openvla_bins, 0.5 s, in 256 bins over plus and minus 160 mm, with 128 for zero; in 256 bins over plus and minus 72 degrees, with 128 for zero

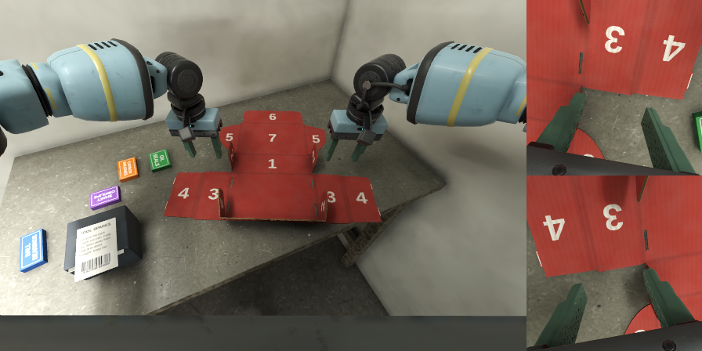R 199 -50 603, -8 63 77, -100 -2 -9, 60. L -148 -59 614, 6 63 77, -99 -4 12, 60. Base. Head 0 52. Camera 546, 0 -62 -79

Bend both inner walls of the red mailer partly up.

178 175 123 125 124 122 139 75 173 125 125 132 134 138 128 128 128 128 128
